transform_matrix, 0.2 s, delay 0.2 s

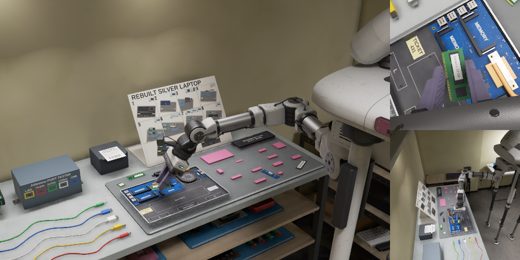R 757 310 72, 20 54 -82, 94 -34 1, 28. Base. Camera -441 1024 962, 73 -52 -44, -59 -81 0
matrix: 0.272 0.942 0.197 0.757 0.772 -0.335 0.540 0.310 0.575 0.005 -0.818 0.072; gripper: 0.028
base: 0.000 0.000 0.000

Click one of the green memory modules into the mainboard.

matrix: 0.065 0.996 0.054 0.776 0.813 -0.084 0.576 0.354 0.578 0.007 -0.816 0.054; gripper: 0.000
